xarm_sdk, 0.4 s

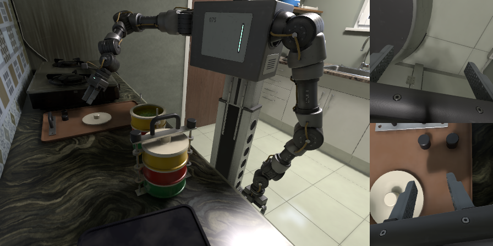R 536 -452 927, 63 -2 -77, -3 -100 0, 46. L 72 274 424, 9 0 -100, 21 98 2, 110. Base. Camera 844 479 1287, -65 -60 -47, -70 71 6
right.set_servo_cartesian([536.1, -452.0, 926.5, 179.9, -39.3, -1.8])
right.set_gripper_position(359)
left.set_servo_cartesian([72.1, 274.4, 423.5, 179.0, 5.3, 167.6])
left.set_gripper_position(850)
base.move(0.0, 0.0, 0.0)

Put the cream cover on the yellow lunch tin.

right.set_servo_cartesian([528.1, -382.0, 927.1, 180.2, -38.8, 5.6])
